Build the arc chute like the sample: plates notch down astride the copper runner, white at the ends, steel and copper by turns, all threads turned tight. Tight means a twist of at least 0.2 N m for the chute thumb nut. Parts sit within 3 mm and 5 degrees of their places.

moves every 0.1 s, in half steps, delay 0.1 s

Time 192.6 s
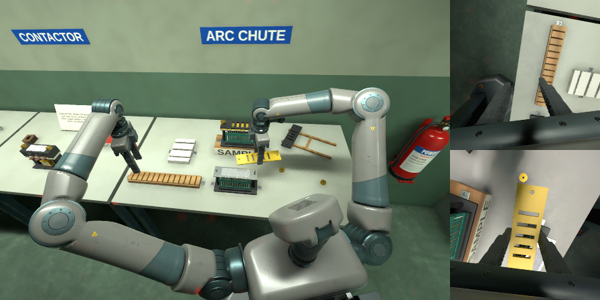C547 R522694407501600500506500400058e604613389 L405668382500600500482500598060e398620299

R394474451500530502500e396478475
R405480456500528502500e405480472
R426498465502520502500
R449518475500512502500
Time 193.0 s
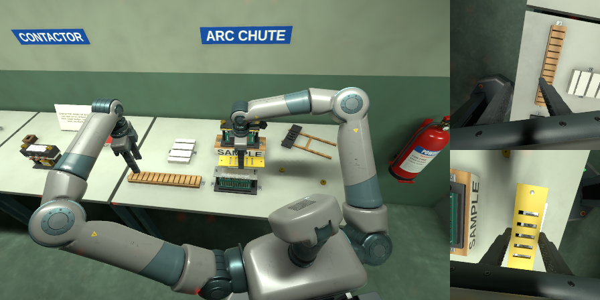C547 R505691400501600500489500401058e587609384 L405668382500600500482500598060e398620299

R474530486
R493530493
R502518498
hold
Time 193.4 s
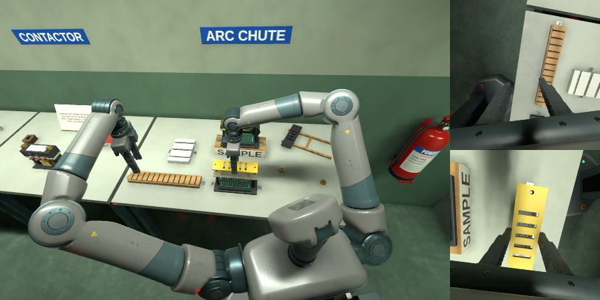C547 R501696398500600499487499401058e584611385 L405668382500600500482500598060e398620299

hold
hold
R502498498
hold
R502500498
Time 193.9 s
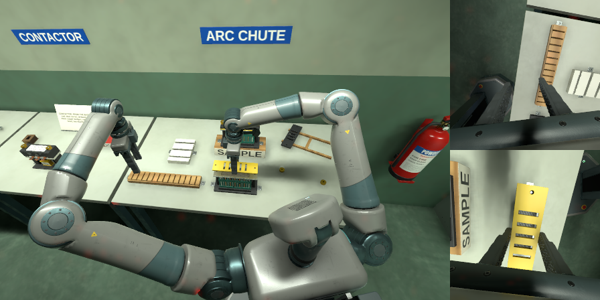C547 R501696398500600500487499401058e584611385 L405668382500600500482500598060e398620299

R502504498
R502508498
R502512498
hold
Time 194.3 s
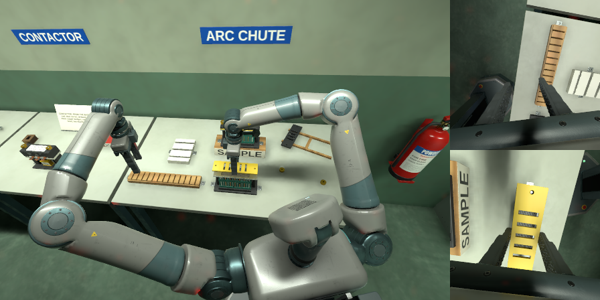C547 R501698398500600500487499401058e584611386 L405668382500600500482500598060e398620299

hold
hold
hold
R502512498
R502524498
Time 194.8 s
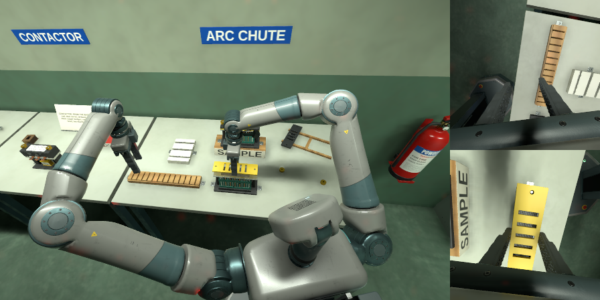C547 R501699398500600500487500401058e583612386 L405668382500600500482500598060e398620299

R502534498
R502532498
R502524498
R502516498
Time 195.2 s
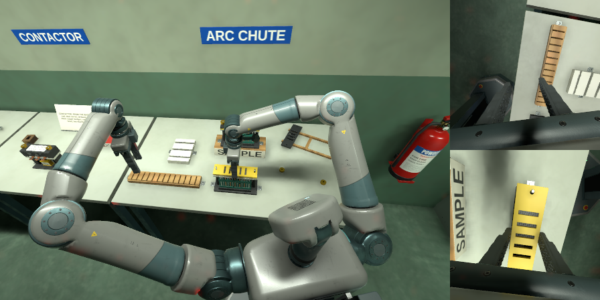C547 R501705398500600499487499401058e583614388 L405668382500600500482500598060e398620299

hold
hold
R502498498
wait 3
R502498498500500500510
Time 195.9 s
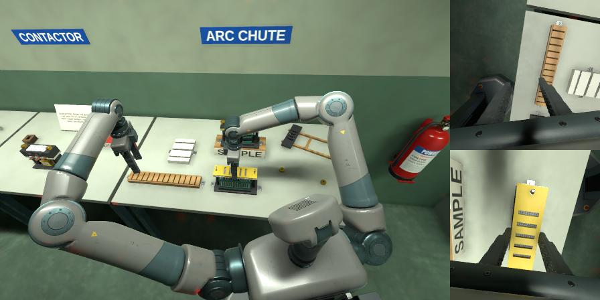C547 R501706398500600499487499401058e583614388 L405668382500600500482500598060e398620299

hold
hold
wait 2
R502484498502500500500
R505466497
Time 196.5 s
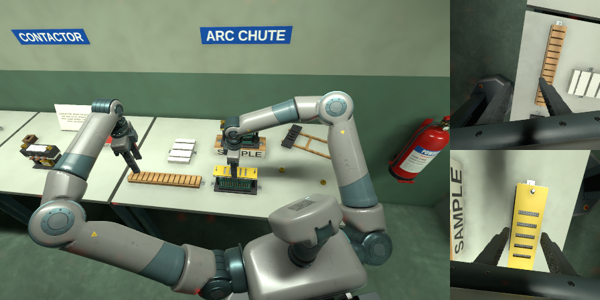C547 R501706398500600499487499401068e582614388 L405668382500600500482500598060e398620299

R508432501
R513404506
R529390524
R547390539500498500508e538478485
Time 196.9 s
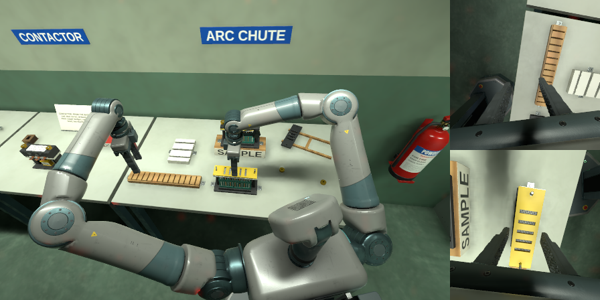C547 R502693399500600500487500401068e586610385 L405668382500600500482500598060e398620299

R557414551500488500500
R561440553500476500500
R566468558500464498500
R575484567500460498500
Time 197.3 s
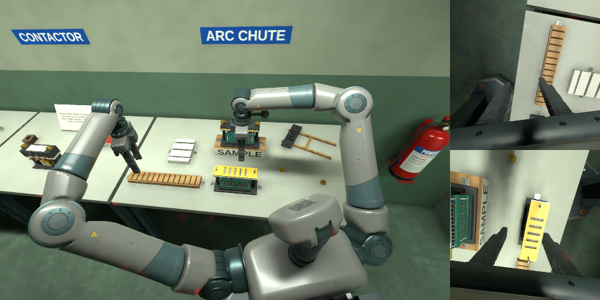C547 R511679408499600500496500400076e595610386 L405668382500600500482500598060e398620299

R588494579500458498500
R597498587500460500500e566538534
R600502591500462500500e564538529
R602502591500462500500e561540527
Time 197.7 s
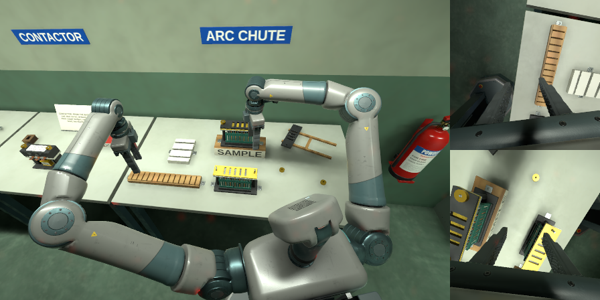C547 R526678423500600500521500402076e608616392 L405668382500600500482500598060e398620299

R602504591500462498500e555542526
R602504591500462498500e549542523
R600504591502462500500
R602502591502462500500
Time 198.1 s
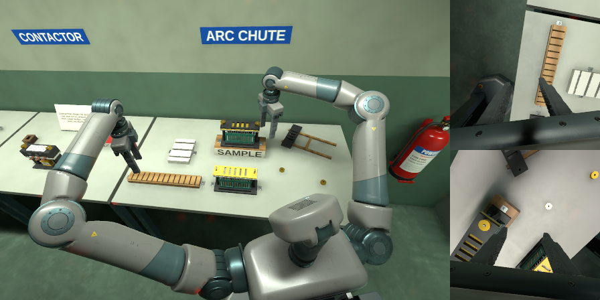C547 R544679439500600499543499410076e618623396 L405668382500600500482500598060e398620299

R602502591502462500500
R602502591502462498500
R600504591500460498500
R598506591500460498500
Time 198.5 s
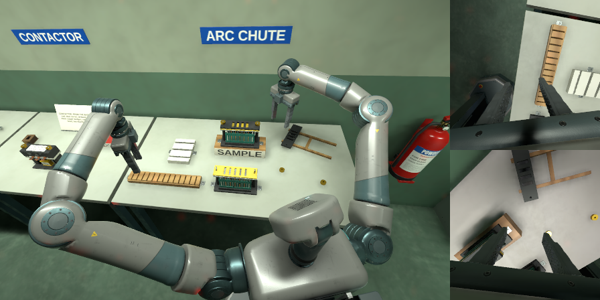C547 R562679456499600500563500423076e623630400 L405668382500600500482500598060e398620299

R591514582502458498500e495532520
R581522572502456498500e495532518
R572540563502464498500e497536520
R564562558502476500500e501544524
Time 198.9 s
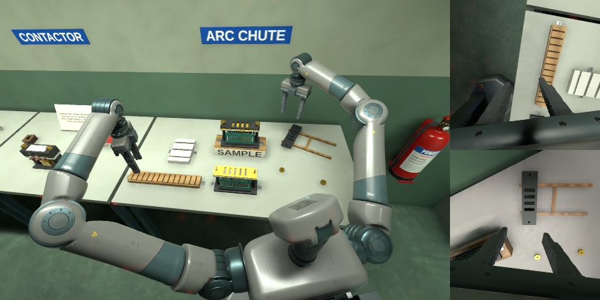C547 R577682471500600500581500441076e623636403 L405668382500600500482500598060e398620299

R554592548502488500500e513556524
R541612536
R525624520
R513624508
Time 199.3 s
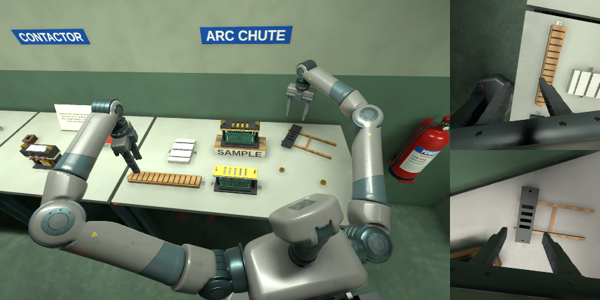C547 R586699480500600500585500448076e628647406 L405668382500600500482500598060e398620299

R504612501
R502594498
R501570496
R503548496500500500500
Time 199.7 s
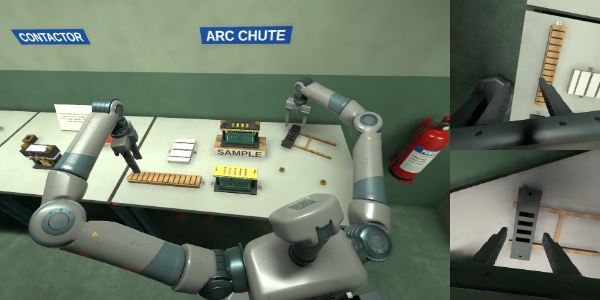C547 R587719480500600500585500448076e632655408 L405668382500600500482500598060e398620299

R500524498
hold
R500500498
hold
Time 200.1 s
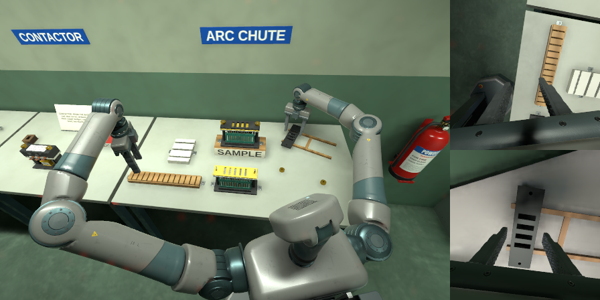C547 R586723480500600500585500448076e632657408 L405668382500600500482500598060e398620299

hold
R500508498
R500518498
R501530496
R501532496e497512504
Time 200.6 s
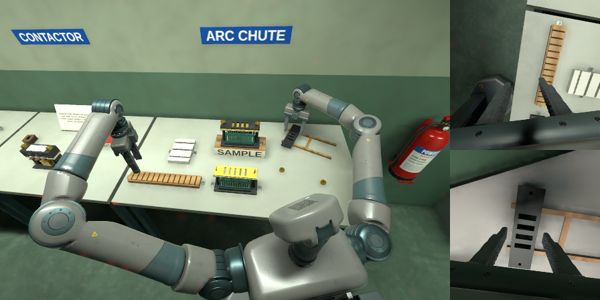C547 R586726480500600500585500448076e633658408 L405668382500600500482500598060e398620299

R501528496
R502520498
hold
R502504498
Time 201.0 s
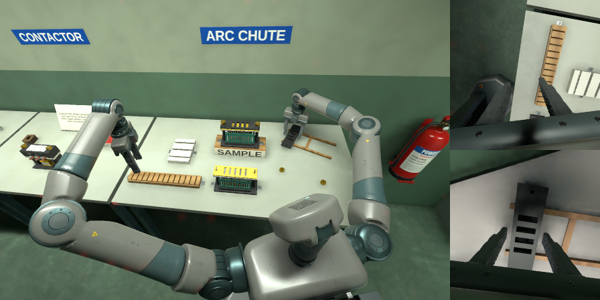C547 R586731480500600500585500448076e633659409 L405668382500600500482500598060e398620299

hold
R500498498500502500474
hold
hold
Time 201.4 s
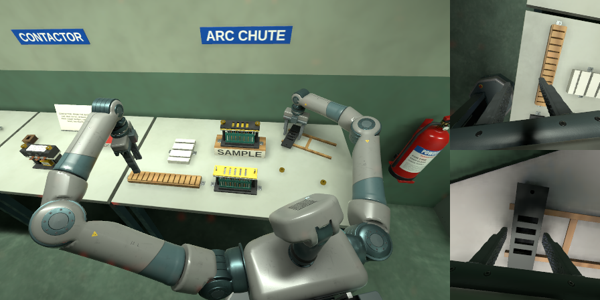C547 R586731480500600500585500448059e633659409 L405668382500600500482500598060e398620299

hold
R502488498
R502470498
R501440496
